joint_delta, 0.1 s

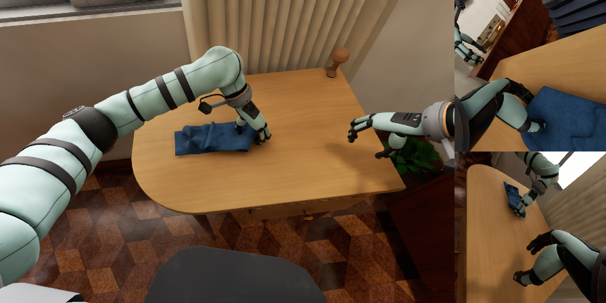R joints 50 91 -45 127 103 -52 12, 433 -242 255, -1 0 -100, 62 78 0, 47, tips 13 10 104, 18 69 105, 4 69 105. L joints 67 29 -51 83 115 -94 -27, 485 9 168, 3 9 -100, 36 93 9, 44, tips 13 -11 104, 18 -68 105, 3 -68 105. Torso joints 195. Base. Camera 162 9 650, 48 9 -87, 14 -99 -3

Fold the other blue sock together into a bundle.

R501499500499501498500500t500500500i500501500m500500500 L497501501498499501496498t500498500i500503500m500502500 B500500500
